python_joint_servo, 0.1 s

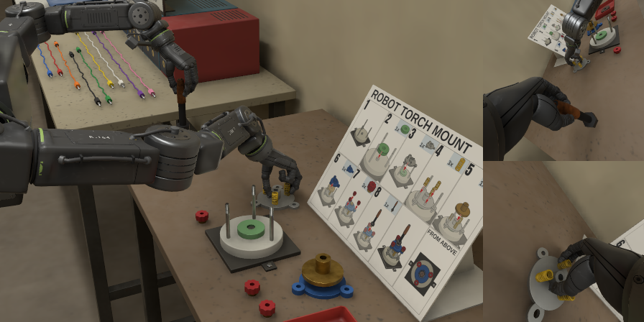R joints 74 -8 -93 48 42 -62 59, 636 91 24, 2 -13 -99, 99 15 0, 37, tips 13 11 105, 21 60 105, 5 62 106, -8 34 48, -18 34 43. L joints 101 87 -97 110 104 -58 -21, 463 361 190, 0 0 -100, -76 65 0, 15, tips 12 -24 104, 19 -52 106, 4 -50 105, -10 -45 102, -23 -46 92. Torso joints 706. Base. Camera 260 -1041 715, 22 86 -46, 97 -25 -2
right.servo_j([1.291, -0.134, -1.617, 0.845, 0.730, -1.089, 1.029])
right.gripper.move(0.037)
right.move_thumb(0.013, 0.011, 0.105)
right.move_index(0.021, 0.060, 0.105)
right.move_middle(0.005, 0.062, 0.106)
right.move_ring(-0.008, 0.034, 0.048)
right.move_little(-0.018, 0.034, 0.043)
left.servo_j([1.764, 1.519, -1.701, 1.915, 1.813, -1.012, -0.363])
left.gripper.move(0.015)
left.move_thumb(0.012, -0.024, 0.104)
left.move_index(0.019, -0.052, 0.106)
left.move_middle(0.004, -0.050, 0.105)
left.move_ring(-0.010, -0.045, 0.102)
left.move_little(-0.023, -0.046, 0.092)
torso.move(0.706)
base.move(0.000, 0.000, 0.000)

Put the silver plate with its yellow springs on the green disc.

right.servo_j([1.306, -0.122, -1.607, 0.873, 0.737, -1.111, 1.028])
right.gripper.move(0.023)
right.move_thumb(0.014, 0.029, 0.102)
right.move_index(0.019, 0.052, 0.103)
right.move_middle(0.005, 0.053, 0.103)
right.move_ring(-0.009, 0.034, 0.048)
right.move_little(-0.017, 0.034, 0.043)
left.servo_j([1.766, 1.521, -1.700, 1.916, 1.813, -1.014, -0.361])
left.gripper.move(0.000)
left.move_thumb(0.014, -0.038, 0.100)
left.move_index(0.017, -0.040, 0.102)
left.move_middle(0.003, -0.048, 0.104)
